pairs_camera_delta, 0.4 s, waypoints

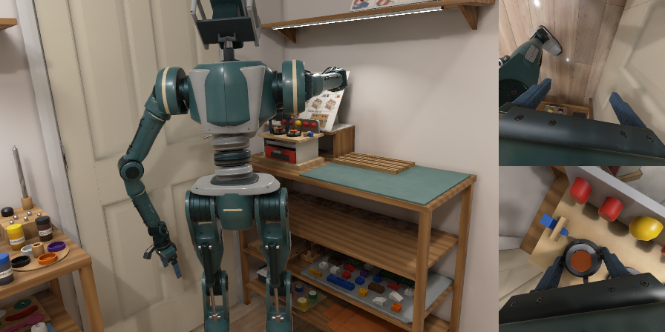R 146 -173 1916, 7 81 58, 100 -3 -8, 69. L -332 444 1693, 21 90 39, -62 -18 77, 110. Base. Camera 1387, -6 -96 -28

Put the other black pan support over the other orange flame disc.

R: position x=+0 y=+0 z=+0 grip=+15 | base forward=+0 left=+0 turn_left=+0.0
